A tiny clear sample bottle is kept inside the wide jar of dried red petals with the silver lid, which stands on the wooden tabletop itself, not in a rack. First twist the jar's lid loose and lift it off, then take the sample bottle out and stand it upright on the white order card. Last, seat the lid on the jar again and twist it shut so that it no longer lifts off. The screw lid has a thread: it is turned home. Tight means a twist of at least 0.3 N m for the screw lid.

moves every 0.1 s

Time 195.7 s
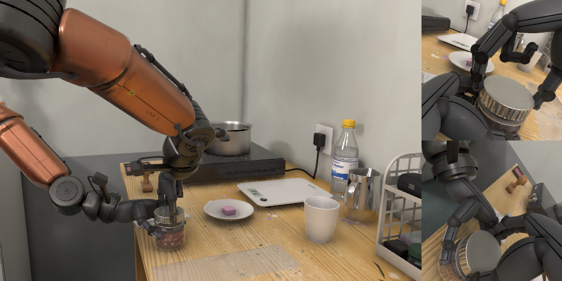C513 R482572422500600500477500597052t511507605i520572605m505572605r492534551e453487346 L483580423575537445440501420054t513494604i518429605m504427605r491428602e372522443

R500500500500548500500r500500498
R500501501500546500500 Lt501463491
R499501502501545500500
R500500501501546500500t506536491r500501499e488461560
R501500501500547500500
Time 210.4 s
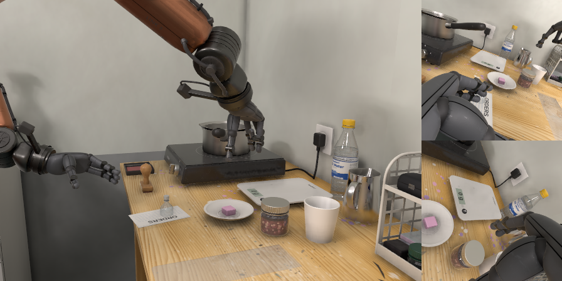C513 R519544430500600500560500580081t513489603i520589604m505589606r492534555e442459391 L444559437574537443439501421081t513511603i517412605m503410605r489410602e348493475

R500499499
hold
hold
hold
hold
hold
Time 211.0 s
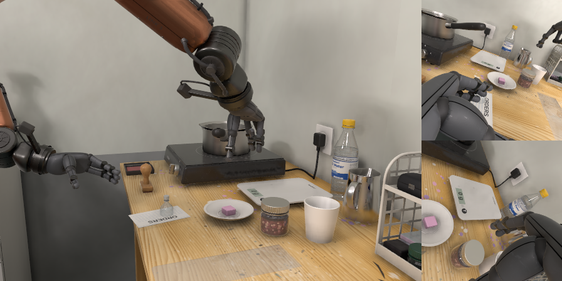C513 R519543429500600500560500580081t513489603i520589604m505589606r492534555e442459391 L444559437574537444439501421081t513511603i517412605m503410605r489410602e348493475

hold
hold
hold
hold
hold
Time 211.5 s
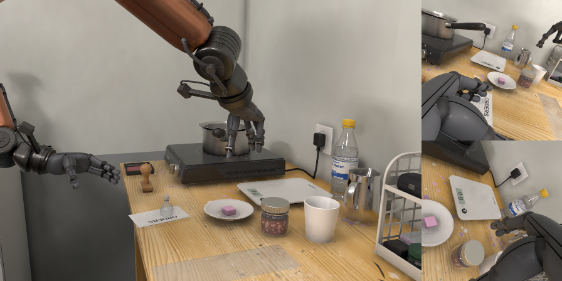C513 R519543429500600500560500580081t513489603i520589604m505589606r492534555e442459391 L444559437574537443439501421081t513511603i517412605m503410605r489410602e348493475

done
